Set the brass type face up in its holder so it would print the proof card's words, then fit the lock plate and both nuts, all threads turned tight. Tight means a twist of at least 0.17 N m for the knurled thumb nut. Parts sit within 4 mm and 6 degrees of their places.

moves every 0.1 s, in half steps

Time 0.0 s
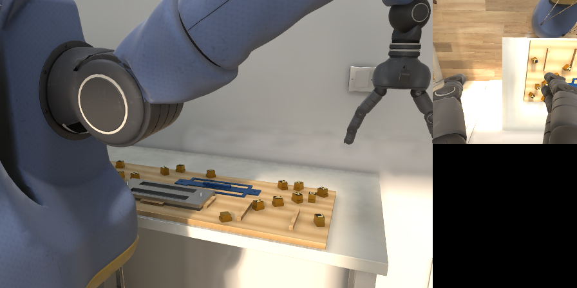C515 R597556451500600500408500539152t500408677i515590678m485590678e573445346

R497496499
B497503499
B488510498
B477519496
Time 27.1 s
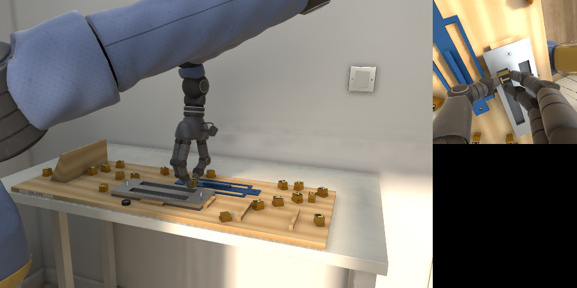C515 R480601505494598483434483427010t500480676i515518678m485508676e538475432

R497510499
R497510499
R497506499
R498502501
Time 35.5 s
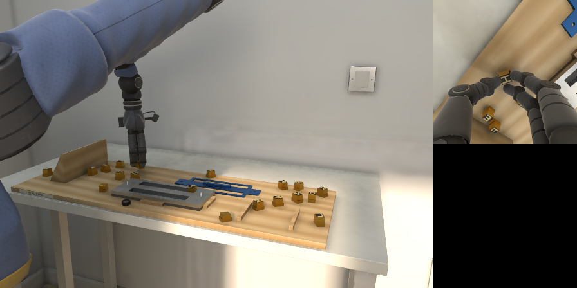C515 R431603555504600495530494405009t500481676i515519678m485507677e489472480

R538474453496528498500
R554488437496538498500e558496460
R570496421495548499500
R582496409494556497500
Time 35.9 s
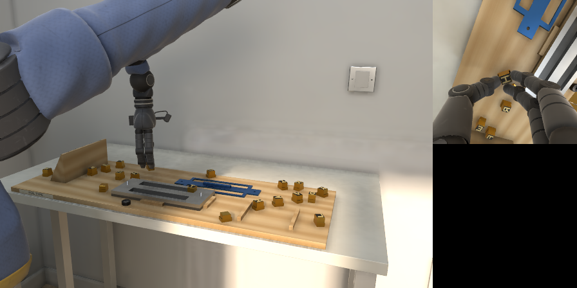C515 R442600543504600492505492400009t500481676i515519678m485507677e502470470

R588498404492562498500
R587498402492562498500e593518421
R585498403490560499500e590518416
R581498408491556501500e584520413
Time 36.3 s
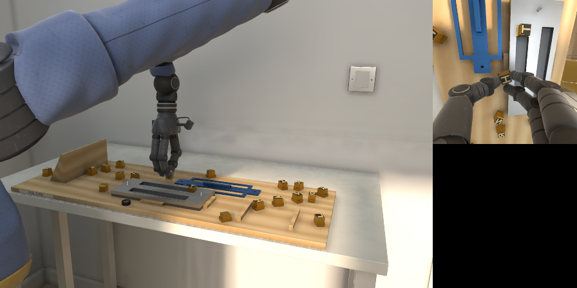C515 R463600520499599486456487411009t500481676i515519678m485507677e522473453

R568498422491548501500e572520420
R555498439493540500500e547504436
R536498459496526500500e524486457
R520496475497516499500e510484473
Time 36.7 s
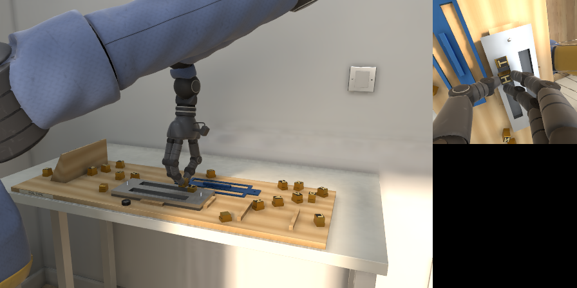C515 R473601509494598483436484425009t500481676i515519678m485507677e534474438

R506496487e502494492
R500498496497502499500
hold
hold
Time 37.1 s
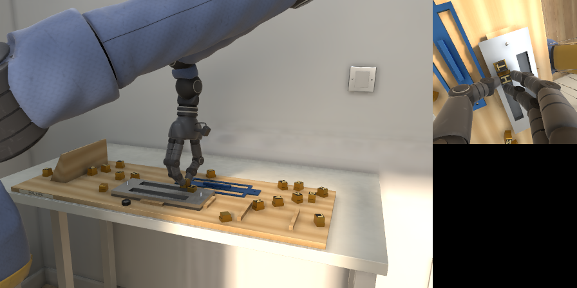C515 R475601507494598482434483427009t500481676i515519678m485507677e534472437

R499502498
R502506499
R500508500
R498506501
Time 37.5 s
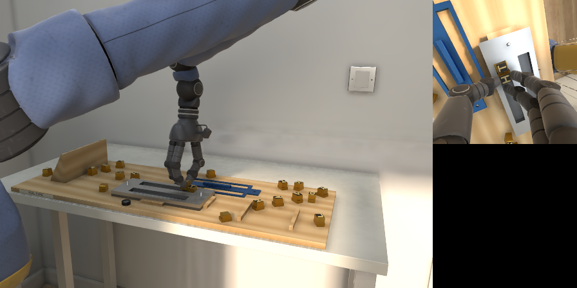C515 R475603507494598482434483427009t500481676i515519678m485507677e534473437

R498502501
R499500503
R498500501505502497500
R496500498511502496500
